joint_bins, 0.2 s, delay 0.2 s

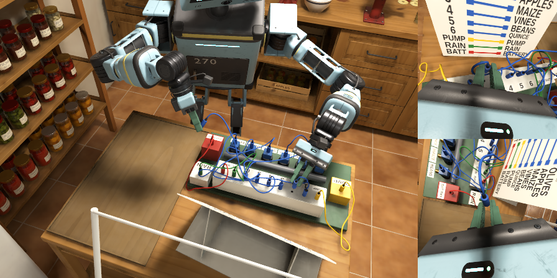R joints 119 25 -70 91 -93 83 -40, 570 -33 268, 28 39 -88, 91 20 37, 13. L joints 89 52 -54 89 -101 52 -6, 679 285 163, 65 -45 -62, -56 -83 1, 13. Torso joints 419. Base. Camera 1320 57 1023, -68 -5 -73, -8 100 1

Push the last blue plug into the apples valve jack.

128 128 131 133 134 130 161 0 126 128 128 128 128 126 127 0 128 128 128 128
